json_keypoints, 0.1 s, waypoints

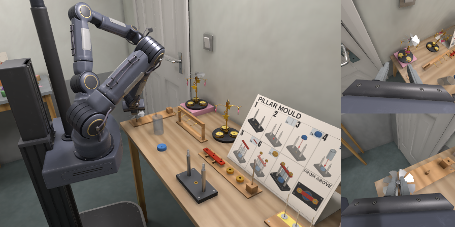R 292 224 76, 15 71 -69, 98 -20 0, 11. L 508 396 308, 68 -32 -66, -43 -90 0, 50. Camera 123 -1080 699, 24 86 -45, 95 -30 -6
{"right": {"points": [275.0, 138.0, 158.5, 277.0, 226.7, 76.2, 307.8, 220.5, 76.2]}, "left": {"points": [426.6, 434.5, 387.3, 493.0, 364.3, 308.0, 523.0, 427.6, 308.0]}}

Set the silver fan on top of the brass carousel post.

{"right": {"points": [284.5, 134.8, 170.4, 289.0, 223.2, 88.3, 315.2, 217.9, 88.4]}, "left": {"points": [425.8, 435.0, 386.3, 492.8, 364.0, 308.2, 523.0, 427.2, 308.1]}}
